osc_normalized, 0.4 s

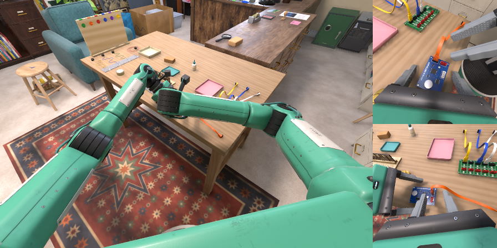R 637 -111 75, 62 -36 -70, -50 -87 0, 41. L 693 -83 27, -36 -62 -69, -86 51 -1, 89. Camera 133 -16 541, 65 -13 -75, -19 -98 0

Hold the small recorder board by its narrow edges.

[0.000, 0.000, 0.000, 0.000, 0.000, 0.000, 0.26, -0.030, -0.034, -0.047, 0.000, 0.000, 0.000, -0.62]
